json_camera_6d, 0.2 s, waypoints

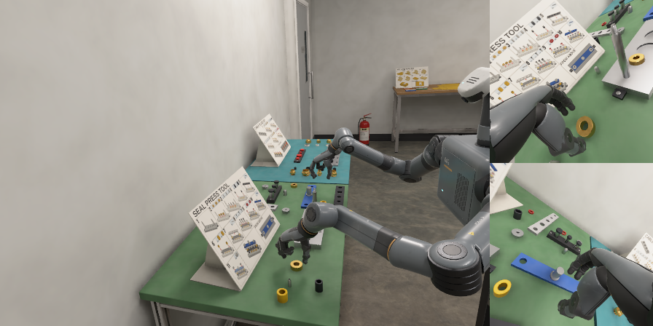R 372 63 1563, 10 94 32, -87 -7 49, 51, tips 16 13 123, 27 81 124, 6 81 124, -13 40 66. L 170 315 1085, 10 94 33, 78 14 -61, 57, tips 17 -10 124, 27 -83 125, 6 -84 125, -13 -40 67. Base. Camera 721, -10 -94 -33
{"right": {"position": [0.372, 0.063, 1.563], "rotation": [-0.486, 0.325, -0.811, -0.868, -0.075, 0.491], "gripper": 0.051, "thumb": [0.016, 0.013, 0.123], "index": [0.027, 0.081, 0.124], "middle": [0.006, 0.081, 0.124], "ring": [-0.013, 0.040, 0.066]}, "left": {"position": [0.170, 0.315, 1.085], "rotation": [0.620, -0.316, 0.718, 0.779, 0.137, -0.612], "gripper": 0.057, "thumb": [0.017, -0.010, 0.124], "index": [0.027, -0.083, 0.125], "middle": [0.006, -0.084, 0.125], "ring": [-0.013, -0.040, 0.067]}, "base": [0.000, 0.000, 0.000]}

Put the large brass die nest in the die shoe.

{"right": {"position": [0.348, 0.056, 1.610], "rotation": [-0.564, 0.322, -0.760, -0.820, -0.112, 0.561], "gripper": 0.051, "thumb": [0.016, 0.013, 0.123], "index": [0.027, 0.081, 0.124], "middle": [0.006, 0.081, 0.124], "ring": [-0.013, 0.040, 0.066]}, "left": {"position": [0.169, 0.315, 1.085], "rotation": [0.620, -0.317, 0.718, 0.779, 0.136, -0.612], "gripper": 0.057, "thumb": [0.017, -0.010, 0.124], "index": [0.027, -0.083, 0.125], "middle": [0.006, -0.084, 0.125], "ring": [-0.013, -0.040, 0.067]}, "base": [0.000, 0.000, 0.000]}
